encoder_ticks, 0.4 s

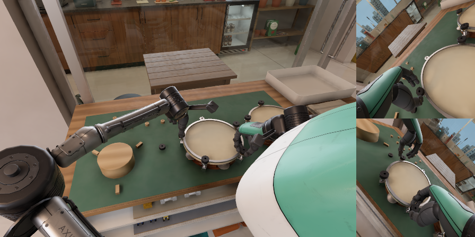R joints 119 56 -85 137 69 -79 66, 474 -84 81, -1 -1 -100, 96 29 -1, 15, tips 16 33 124, 24 61 125, 6 66 125, -10 41 58, -21 40 53. L joints 137 46 -108 111 80 -61 53, 601 98 97, 0 0 -100, -96 28 0, 31, tips 15 -24 124, 23 -70 125, 6 -70 125, -10 -41 65, -22 -39 59. Torso joints 113. Base. Camera 112 214 569, 75 -16 -64, -22 -98 -1
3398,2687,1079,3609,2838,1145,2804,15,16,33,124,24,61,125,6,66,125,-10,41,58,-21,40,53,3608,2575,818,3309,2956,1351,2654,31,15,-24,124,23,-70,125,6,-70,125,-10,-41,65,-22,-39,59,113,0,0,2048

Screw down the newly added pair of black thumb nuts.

3437,2558,1047,3584,2816,929,3163,1,17,53,116,22,50,122,6,54,121,-10,42,56,-21,41,51,3635,2476,800,3301,2895,1176,3020,31,15,-24,124,23,-70,125,6,-70,125,-10,-41,65,-22,-39,59,113,0,0,2048
